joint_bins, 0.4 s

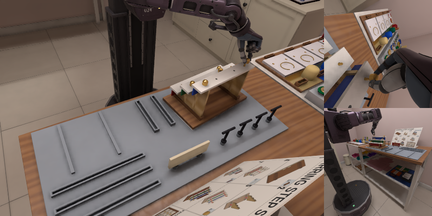R joints 104 10 -104 69 117 -42 -52, 591 117 995, 42 4 -91, -9 100 0, 5, tips 13 28 105, 13 53 106, 6 37 54, -8 35 49, -18 35 44. Torso joints 599. Base. Camera 985 -501 1399, -57 40 -72, 51 86 8

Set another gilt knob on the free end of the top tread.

127 130 128 131 126 131 129 0 128 128 128 128 128 128 128 128 128 128 128 128 128 128 128 128 128 128 128
